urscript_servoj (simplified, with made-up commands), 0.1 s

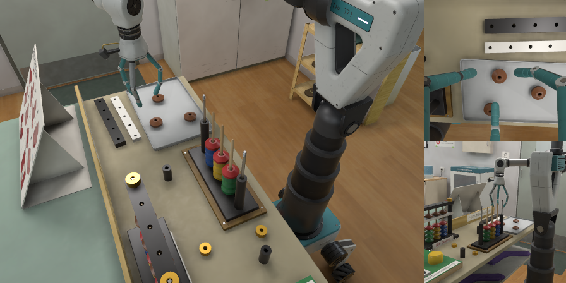R joints 87 73 -90 103 -92 86 -33, 466 -357 154, 0 0 -100, -46 -89 0, 71, tips 0 -42 199, 37 22 200, -36 21 200. Torso joints 364. Base. Camera 607 465 765, -30 -63 -71, -91 42 0
servoj([1.5257, 1.2674, -1.5689, 1.7926, -1.6127, 1.5079, -0.5708])
rq_move(151)
set_thumb([0.000, -0.042, 0.199])
set_index([0.037, 0.022, 0.200])
set_middle([-0.036, 0.021, 0.200])
set_torso([0.364])
set_base([0.000, 0.000, 0.0000])

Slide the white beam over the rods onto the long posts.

servoj([1.4733, 1.2532, -1.5774, 1.6006, -1.6251, 1.4377, -0.7610])
set_base([0.000, 0.000, 0.0001])
